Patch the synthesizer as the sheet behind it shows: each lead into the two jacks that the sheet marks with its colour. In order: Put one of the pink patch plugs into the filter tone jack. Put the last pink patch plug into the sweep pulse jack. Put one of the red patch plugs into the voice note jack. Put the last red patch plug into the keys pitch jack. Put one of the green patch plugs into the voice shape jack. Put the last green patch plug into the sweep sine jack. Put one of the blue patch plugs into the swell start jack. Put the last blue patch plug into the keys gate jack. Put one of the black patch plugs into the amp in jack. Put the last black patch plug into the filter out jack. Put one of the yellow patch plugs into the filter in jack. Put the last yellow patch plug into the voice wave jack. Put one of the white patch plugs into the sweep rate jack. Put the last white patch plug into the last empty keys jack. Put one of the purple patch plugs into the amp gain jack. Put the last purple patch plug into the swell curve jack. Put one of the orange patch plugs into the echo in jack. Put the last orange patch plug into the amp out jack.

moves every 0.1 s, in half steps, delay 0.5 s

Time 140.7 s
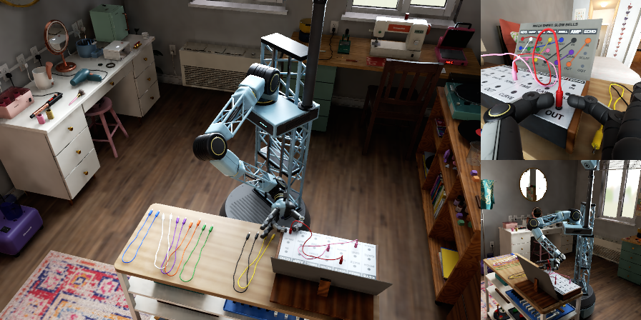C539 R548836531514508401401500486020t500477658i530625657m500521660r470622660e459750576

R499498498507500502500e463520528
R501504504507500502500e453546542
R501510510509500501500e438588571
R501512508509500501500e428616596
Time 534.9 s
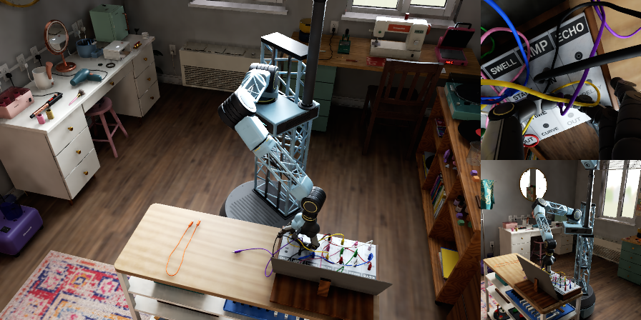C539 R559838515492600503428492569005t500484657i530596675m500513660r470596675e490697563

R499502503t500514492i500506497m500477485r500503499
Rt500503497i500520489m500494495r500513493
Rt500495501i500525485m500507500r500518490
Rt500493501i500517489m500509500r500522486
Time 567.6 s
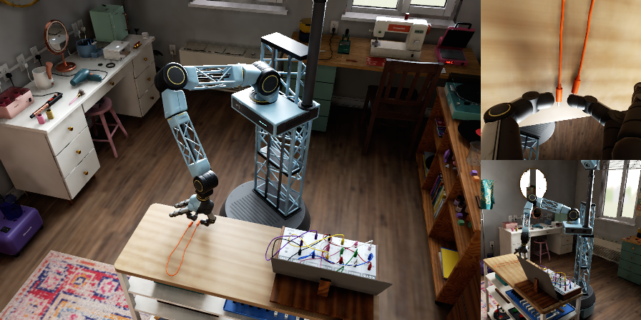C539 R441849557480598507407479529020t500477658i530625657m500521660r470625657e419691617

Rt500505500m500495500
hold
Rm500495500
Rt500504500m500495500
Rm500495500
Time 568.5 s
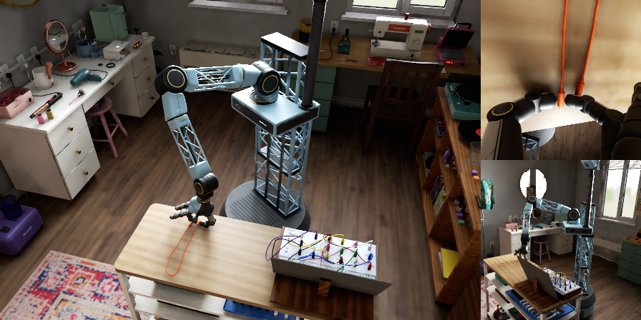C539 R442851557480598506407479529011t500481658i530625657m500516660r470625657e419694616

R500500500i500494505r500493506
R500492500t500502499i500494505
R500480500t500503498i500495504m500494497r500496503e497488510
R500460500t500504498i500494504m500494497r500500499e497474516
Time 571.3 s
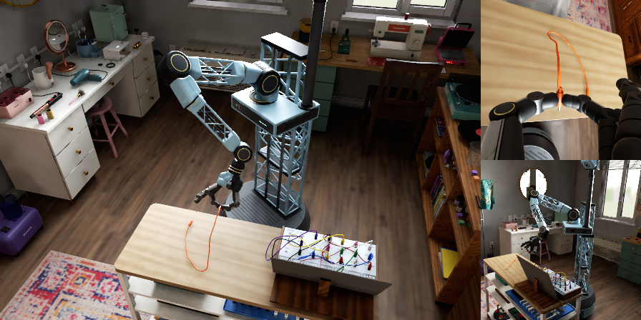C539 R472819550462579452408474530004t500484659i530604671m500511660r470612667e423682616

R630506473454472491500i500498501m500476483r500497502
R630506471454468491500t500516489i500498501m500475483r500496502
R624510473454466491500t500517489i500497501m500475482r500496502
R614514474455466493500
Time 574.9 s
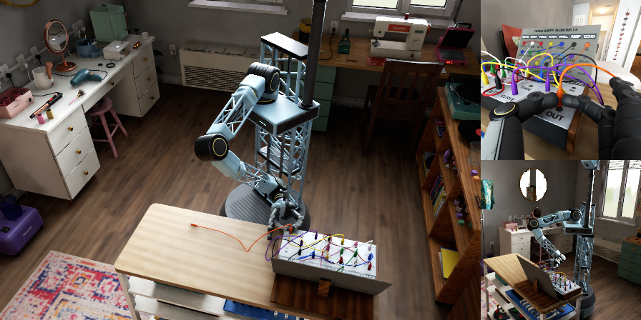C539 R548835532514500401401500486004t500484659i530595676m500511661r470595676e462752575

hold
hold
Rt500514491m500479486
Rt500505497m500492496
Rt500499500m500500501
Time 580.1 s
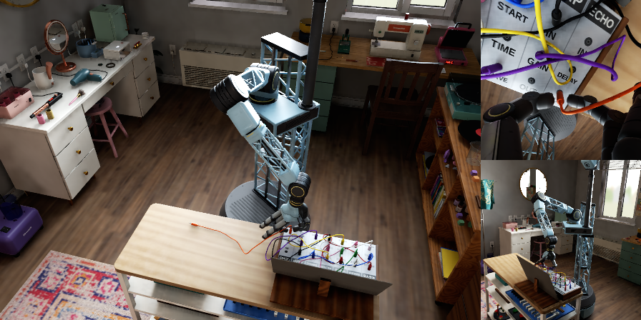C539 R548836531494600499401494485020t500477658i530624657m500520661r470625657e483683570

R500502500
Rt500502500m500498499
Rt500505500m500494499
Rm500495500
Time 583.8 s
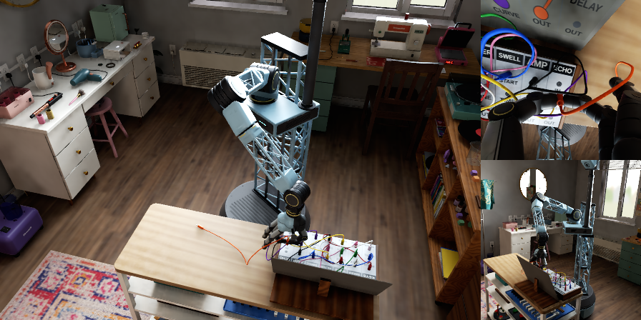C539 R541827507493600497400493507005t500483657i530595676m500512659r470595676e480685570

R500500500499496498500
hold
hold
R501502502501500502500
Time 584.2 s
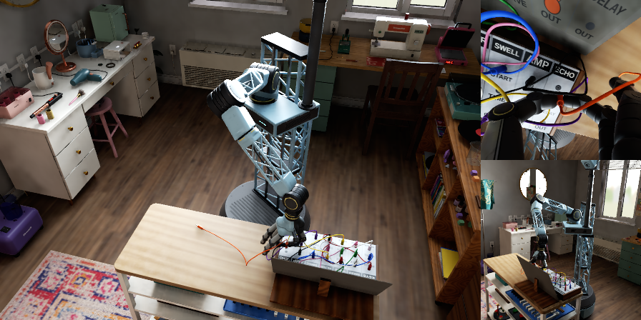C539 R541831507494600496401493491005t500483657i530595676m500512659r470595676e479688569

R502506499501500504500
R503512497
R505514496501500502500
R502514499
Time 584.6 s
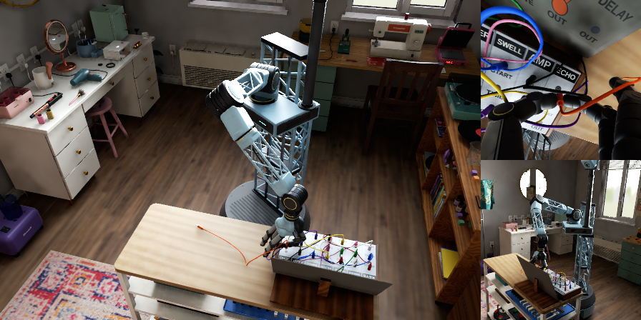C539 R541831506495600495401494486005t500483657i530595676m500512659r470595676e478689570

R501512502
R500508500
R500506500
hold
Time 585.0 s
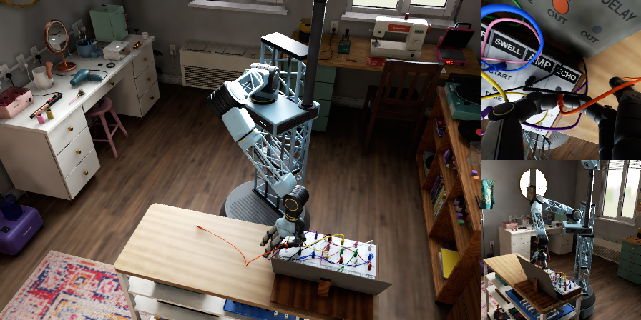C539 R541833506493600496401493485005t500483657i530595676m500512659r470595676e480690569

hold
hold
R500506500
R500512500
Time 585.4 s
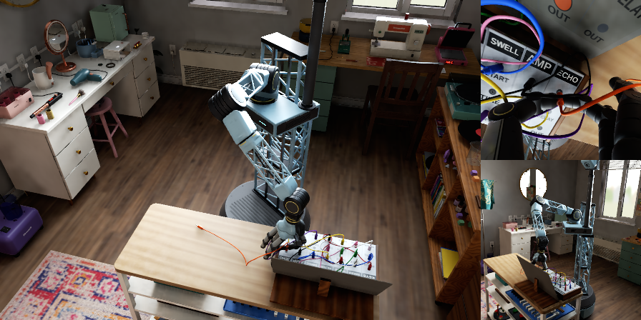C539 R541835506493600496401492485005t500483657i530595676m500512659r470595676e481692568

R500516500
R500518500
R501516502
R501520502
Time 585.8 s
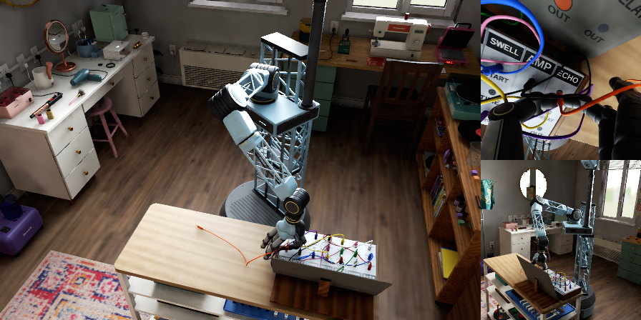C539 R541835506493600496401492485005t500483657i530595676m500512659r470595676e481692568

R501524502
R501528502
R502522499
hold
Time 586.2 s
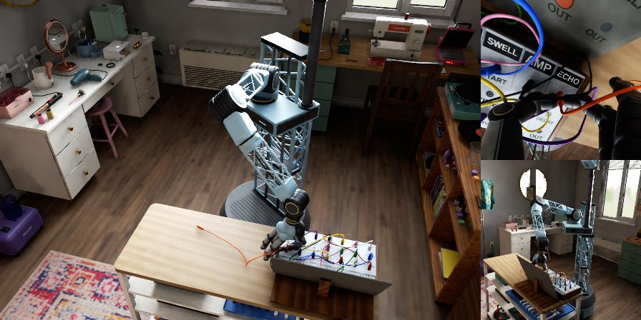C539 R542837506493600496401492485005t500484657i530595676m500512659r470595676e481693567

R500514500
R500508500
R500504500
R498502501t500519489m500469479
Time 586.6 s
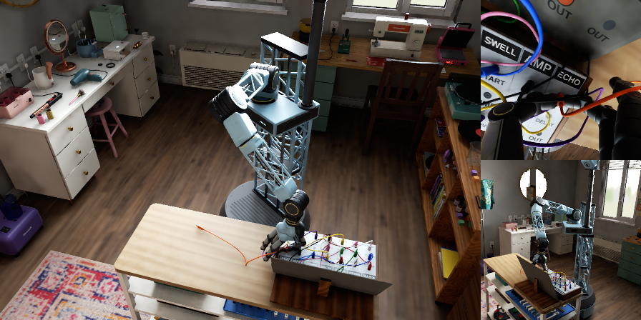C539 R542838506493600496401492486006t500484656i530595676m500513659r470595676e481694567

Rt500513492i500508496m500477485r500508496
Rt500502498i500517491m500494496r500517491
R500502500t500494501i500522487m500506501r500521488
Rt500493501i500522485m500509501r500518488
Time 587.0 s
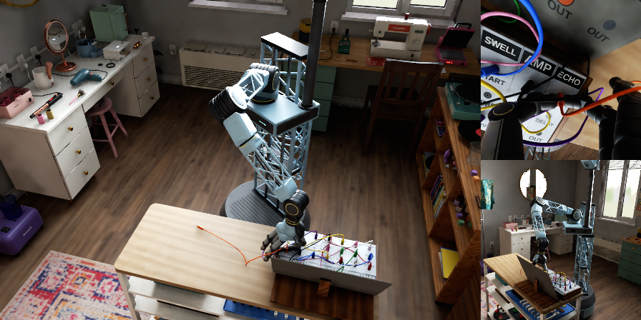C539 R542838506493600496401492485006t500484657i530595676m500513659r470595676e481694567

Rt500494501m500509501r500512491
Rm500507501r500508493
Rt500499501i500503497r500506495
hold
hold
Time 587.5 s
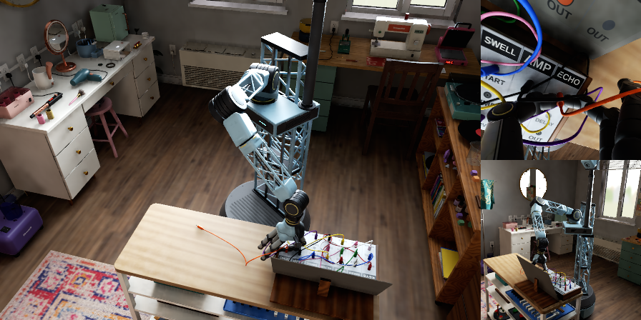C539 R541838506493600496401492485008t500482657i530610668m500514659r470610669e481694567

hold
Rm500500501
Rm500499501
R501490504
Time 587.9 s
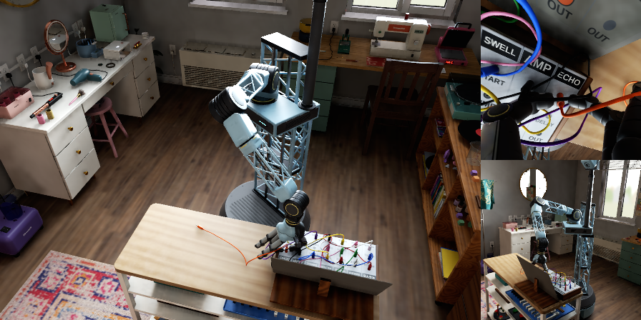C539 R541838506493600496401492485023t500477658i530624658m500523660r470622660e481694567

R500478506m500498500
R501450508
R503424509
R503398508m500499499
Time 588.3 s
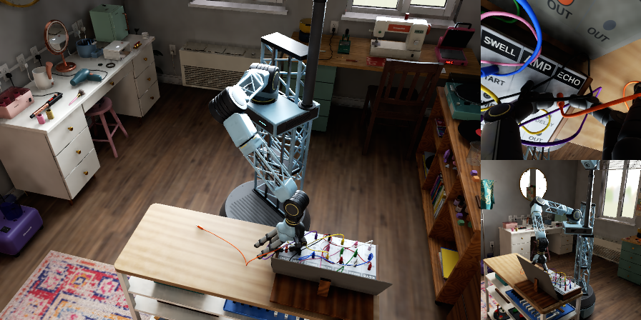C539 R541838506493600496401492485023t500477658i530625657m500523660r470625657e481694567

R498386507
R478396510501496502500
R454420521503490501500e465438544
R422454532503484501500
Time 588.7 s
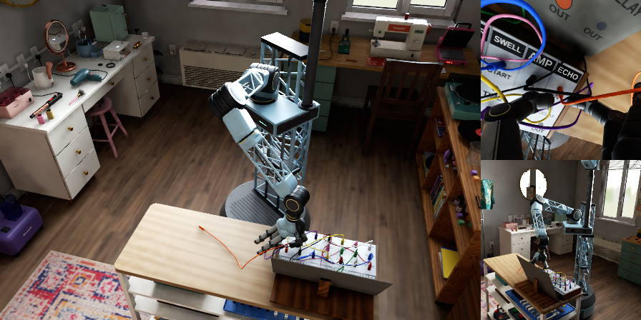C539 R542831507493600496401492486021t500477658i530625657m500521661r470625657e480690568

R400482542501480502500
R388498549501478502500
R384500550503478501500
R384500550503478501500
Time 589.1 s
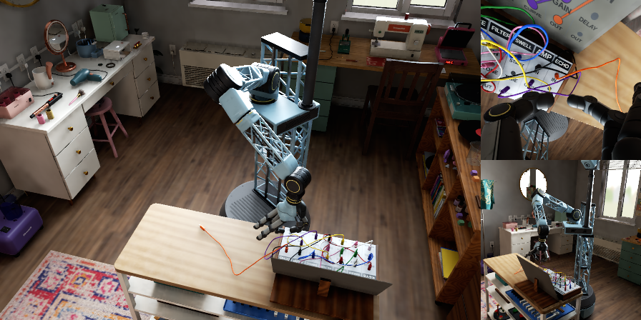C539 R539809509492600495402491483020t500477658i530625657m500521660r470625657e476675576

R381500549501478502500
R384500550501478502500
R384500550501480504500
R384500550501480504500
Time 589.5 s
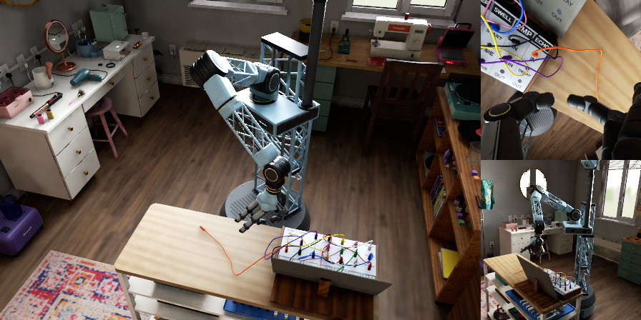C539 R518805519492600494405490469020t500477658i530625657m500521660r470625657e463666587

R384500550501478502500
R386500549501478502500
R388506549499478503500
R400526542499478503500
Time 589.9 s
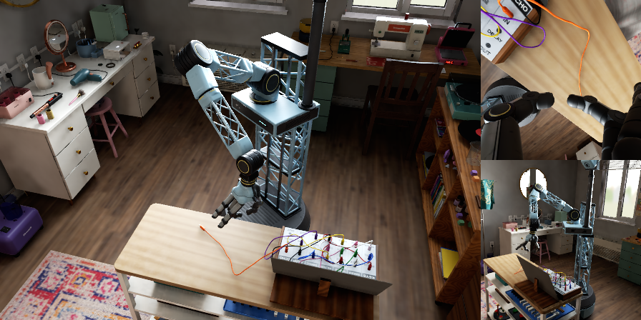C539 R493805529492599494412490453020t500477658i530625657m500521660r470625657e447662602

R415550537501478502500
R435580527501478502500
R450602520499480503500
R460606519499480503500
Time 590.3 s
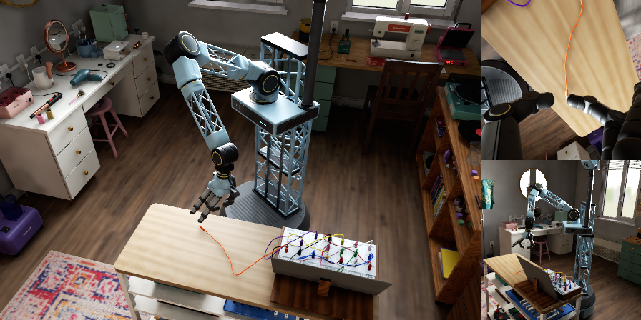C539 R468805540491599492421488440020t500477658i530625657m500521660r470625657e434660619

R466596517499482503500
R477566513499488503500
R487536507499494503500
R497514503
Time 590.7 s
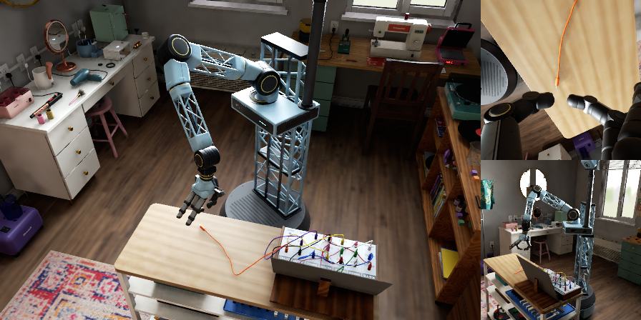C539 R452818547492599491433488427020t500477658i530625657m500521660r470625657e424666628

hold
R500500500500500500500
hold
hold
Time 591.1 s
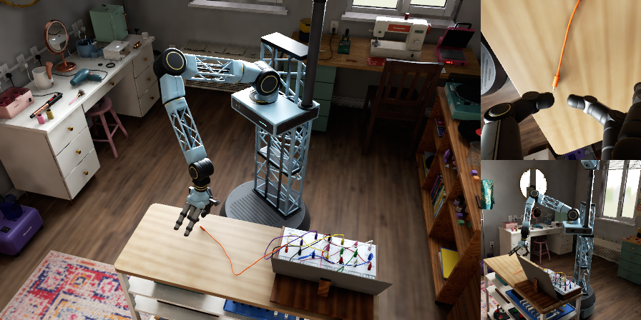C539 R445836550492599489441487420020t500477658i530625657m500521660r470625657e418679626

R502506499500504500500
R504516499500508500500
R508532497500518500500
R511546496500526500500
R511548494500526500500
R509542495500522500500
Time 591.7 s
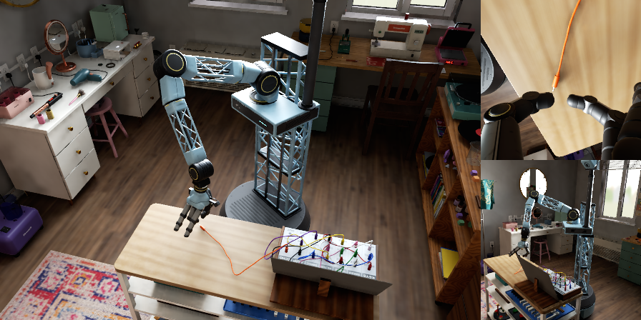C539 R445837550492599489442486420020t500477658i530625657m500521660r470625657e418681625

R506532498500512500500
R502524499498504501500
R500514500
R501508502
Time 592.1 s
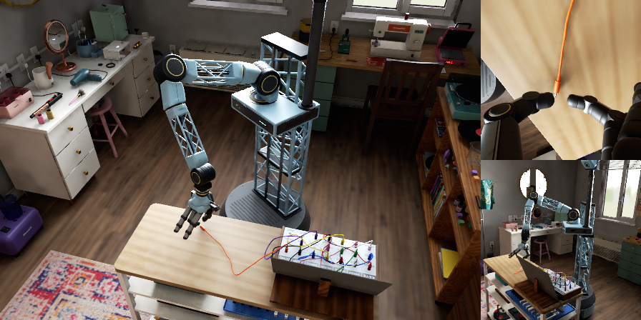C539 R447845550490599491431487429020t500477658i530625657m500521660r470625657e418688620

R500502500500500500500
hold
hold
Rt500501500m500499500
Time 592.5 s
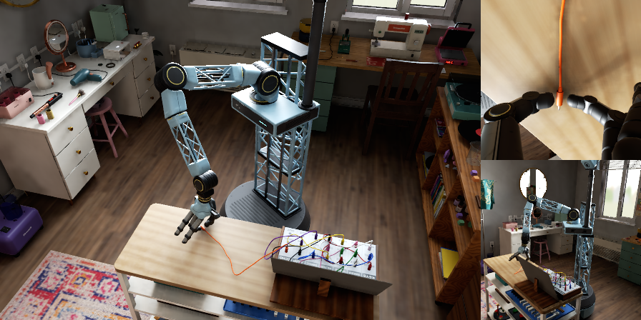C539 R448851549490599491425486435020t500477658i530625657m500521660r470625657e419692618

Rt500504500m500495500
hold
Rt500504500m500495500
Rt500504500m500495500
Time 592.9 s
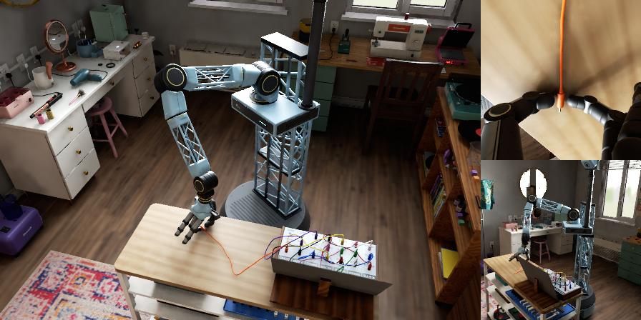C539 R448852549490599491425486435020t500477658i530625657m500521660r470625657e418693618

Rm500495500
Rt500503500m500495500
Rt500501500m500501500
Rt500502498i500498502m500496497r500499501
Ri500494505r500497503
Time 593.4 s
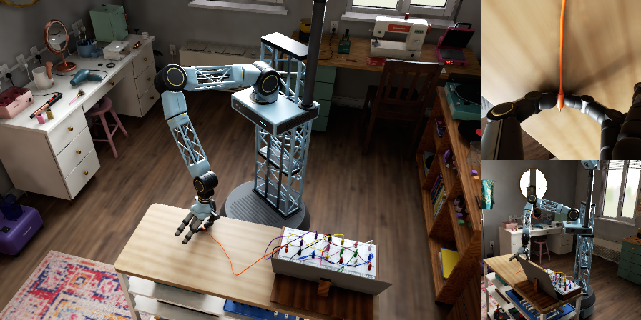C539 R448852549490599491425486435009t500482658i530625657m500515660r470625657e418693618

Ri500493506m500494498r500495504
R498492501t500502499i500493506r500495504e498498505
R498480501i500494504e497488510
R500460500t500503499i500496503r500495504e502470512
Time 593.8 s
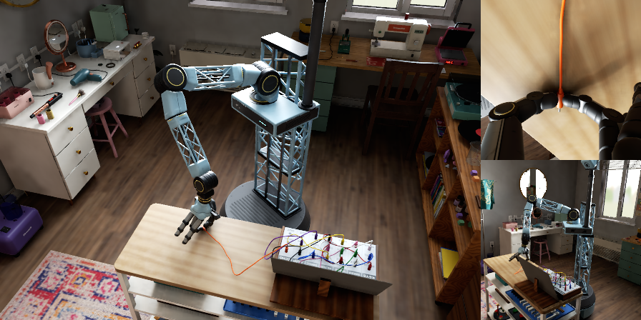C539 R448852549490599491425486435006t500483658i530625657m500513660r470625657e418693618

R501448502t500504498i500496503m500494497r500494505e505458515
R501454502t500505498i500496503r500493505e505464513
R500470500i500494504m500493496e505478507
Re501492504
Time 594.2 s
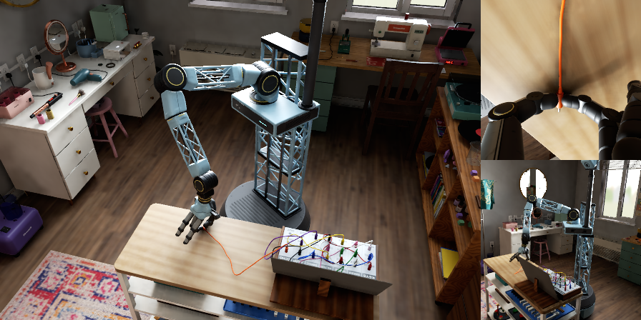C539 R447851549490599491425486435005t500483657i530617663m500511660r470619661e418693618

Rt500506497i500495503m500491495r500495503
Ri500495503m500490495r500494504
Rt500507496i500495503m500489494r500493504
R500498500i500496502m500488494r500495503
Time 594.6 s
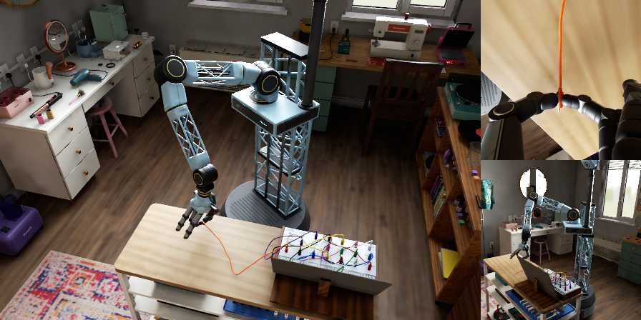C539 R448842549490599491425486435004t500484658i530612667m500511660r470613667e419685621

R500488500500502500500t500508496i500499500m500488493r500499500
R500472500500506500500i500502499m500487493r500502499
R500444500502510499500t500509495i500504498m500486492r500503498
R504420501502514499500m500485491
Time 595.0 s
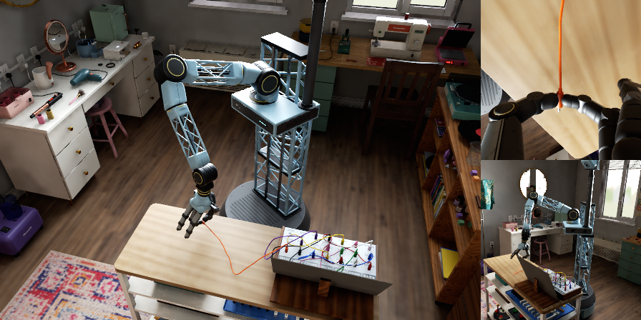C539 R447841549490599491425486435004t500484658i530605671m500511660r470606671e419684622

R520414497501520497500t500510495m500484491
R538426493503522497500
R561456487503522497500t500511494i500499500m500483489
R579480484501522497500m500482489r500499501e527492463
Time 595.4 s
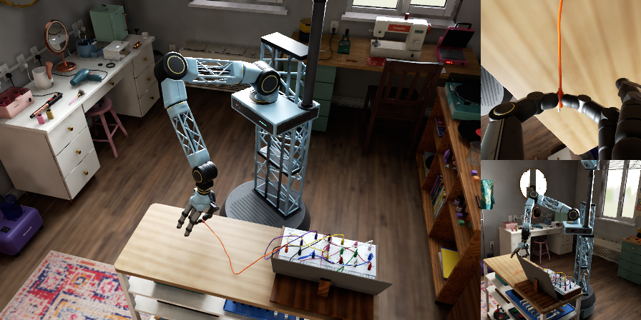C539 R447835549489599492422487438004t500484658i530606671m500511660r470606671e420679623

R588494484501522497500
R588498484499522496500t500512493i500499501m500481488r500498501
R586498486488520496500i500498501m500480487r500497501
R583498489478520497500e522492477
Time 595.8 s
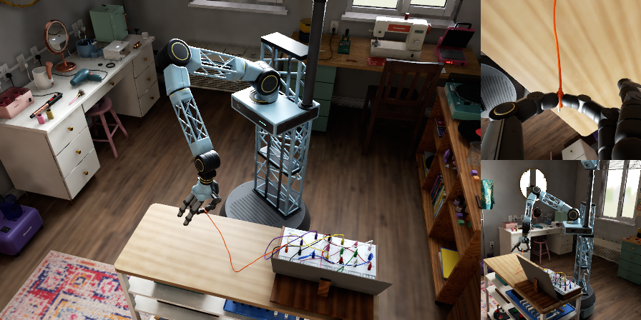C539 R453820548490599494415488449004t500484658i530607670m500511661r470607670e424670625

R572498493470518500500t500513492i500497502m500479486r500498501e495516493
R561500493468516501500e472542504
R555500493466516499500t500514491i500498501m500478484r500498502e471550502
R557500494464516500500i500498501m500477484r500498502e478554491
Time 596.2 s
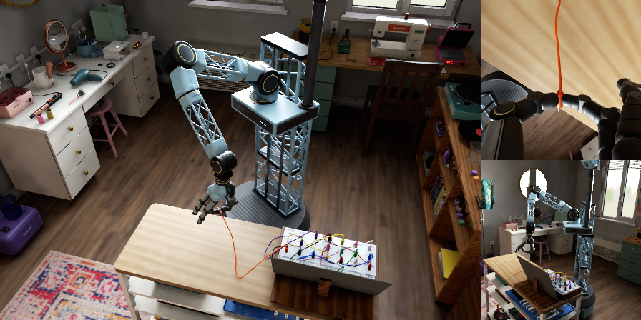C539 R471819544491599494407489464003t500484658i530605671m500511661r470605671e430668616

R564500494462516501500e479568482
R569500490460514500500t500515491i500498501m500476483r500497501
R573500491454510497500
R579500489452506496500t500516490i500497502m500474482r500498501
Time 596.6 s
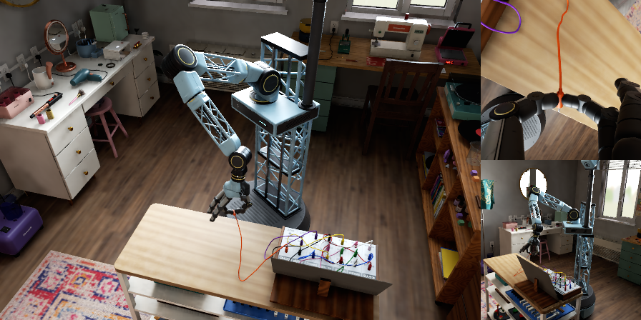C539 R486819542488596475404483479003t500485658i530603673m500511661r470603672e431671613

R583502489451504494500i500497502m500474481r500498501
R587504488449500493500
R588504490447496489500t500517489i500497501m500473480r500497501
R585504489448494487500
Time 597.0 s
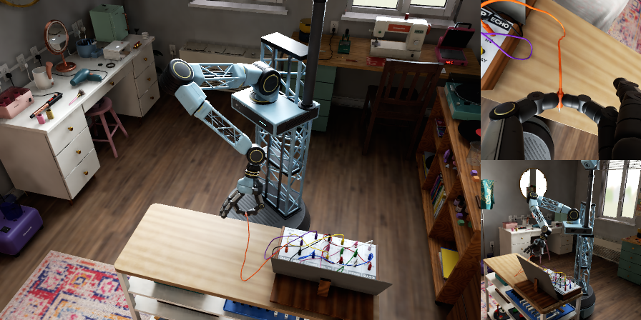C539 R500818540484586451402479495003t500485658i530600673m500511661r470600674e427685609

R583504489448490487500
R583506489449486488500
R579508489449484488500i500499500r500499501
R574514488449480488500
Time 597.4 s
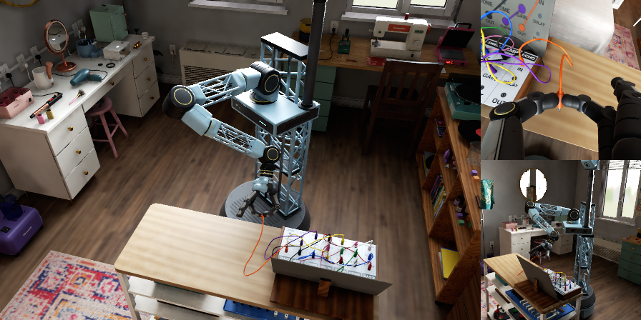C539 R518818536487564424401484503003t500485658i530598675m500511661r470598675e428710600

R561526491454480489500e536590489
R537540495463482492500e518584508
R515550499475488496500
R502554499487494500500
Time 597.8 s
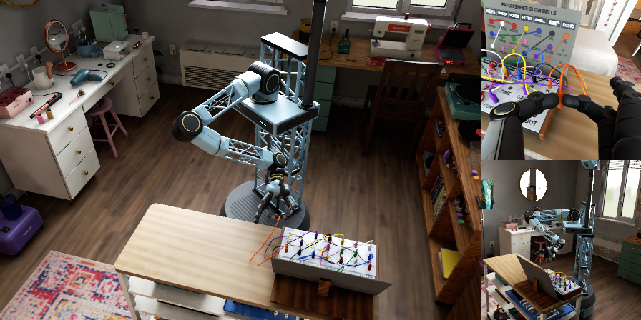C539 R536817533499533406400495499003t500485658i530595676m500511661r470596676e435735592

R500546500
R498528501
R498514501500500500500
hold
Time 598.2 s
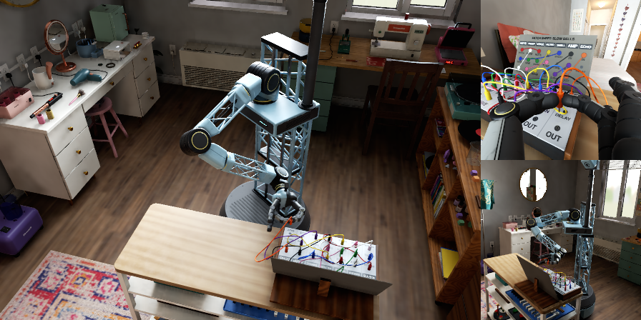C539 R548822531513504401401501487003t500485658i530594676m500511661r470595677e443754589

hold
hold
R499504503
R499510504499500503500
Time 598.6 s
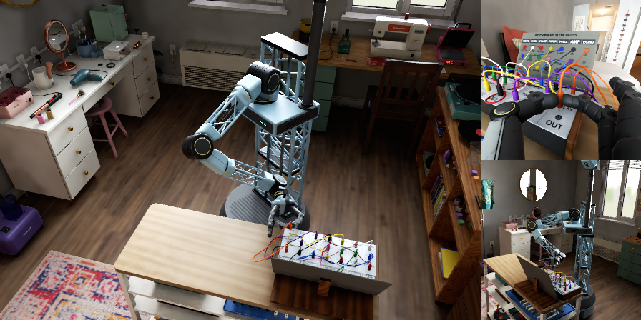C539 R548830532514500401401500486003t500485658i530594676m500511661r470595677e445762590

R500512506
R501510504
R500510500
R501508497
R502506495
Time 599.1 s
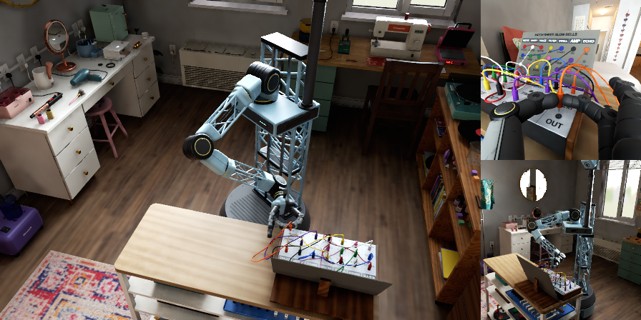C539 R548831532514500401401500486003t500485658i530594676m500511661r470595677e445762590

R502506495
R501508496
hold
R500508500
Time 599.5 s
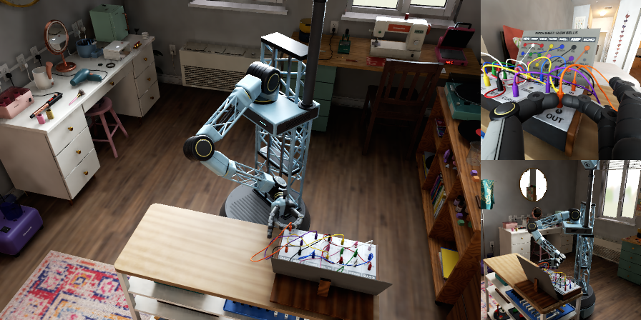C539 R548833532514499401401499486003t500485658i530594676m500511661r470595677e446764590

R500510500
R500514500
R500516500
R500516500
